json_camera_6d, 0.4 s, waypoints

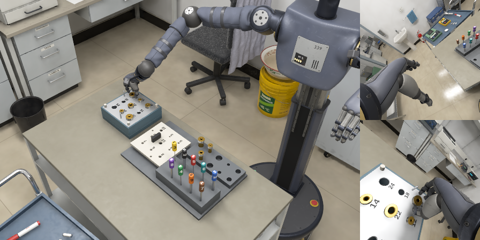R -232 -130 1880, 0 72 70, -71 -49 50, 24, tips 15 20 124, 15 74 125, 7 42 70, -10 41 61, -22 40 56. L 492 15 1151, 0 72 69, 75 -46 48, 96, tips 15 12 123, 21 -106 124, 4 -106 125, -13 -107 122, -28 -104 102. Base. Camera 2143, 0 -73 -69
{"right": {"position": [-0.232, -0.130, 1.880], "rotation": [-0.706, 0.493, -0.508, -0.708, -0.495, 0.504], "gripper": 0.024, "thumb": [0.015, 0.020, 0.124], "index": [0.015, 0.074, 0.125], "middle": [0.007, 0.042, 0.070], "ring": [-0.010, 0.041, 0.061], "little": [-0.022, 0.040, 0.056]}, "left": {"position": [0.492, 0.015, 1.151], "rotation": [-0.665, -0.515, 0.541, 0.746, -0.458, 0.483], "gripper": 0.096, "thumb": [0.015, 0.012, 0.123], "index": [0.021, -0.106, 0.124], "middle": [0.004, -0.106, 0.125], "ring": [-0.013, -0.107, 0.122], "little": [-0.028, -0.104, 0.102]}, "base": [0.000, 0.000, 0.000]}

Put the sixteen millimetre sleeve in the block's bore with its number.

{"right": {"position": [-0.210, -0.144, 1.837], "rotation": [-0.672, 0.514, -0.533, -0.741, -0.472, 0.478], "gripper": 0.014, "thumb": [0.015, 0.025, 0.123], "index": [0.015, 0.068, 0.125], "middle": [0.006, 0.044, 0.073], "ring": [-0.010, 0.040, 0.066], "little": [-0.021, 0.039, 0.060]}, "left": {"position": [0.493, 0.015, 1.151], "rotation": [-0.665, -0.515, 0.541, 0.747, -0.458, 0.483], "gripper": 0.096, "thumb": [0.015, 0.012, 0.123], "index": [0.021, -0.106, 0.124], "middle": [0.004, -0.106, 0.125], "ring": [-0.013, -0.107, 0.122], "little": [-0.028, -0.104, 0.102]}, "base": [0.000, 0.000, 0.000]}
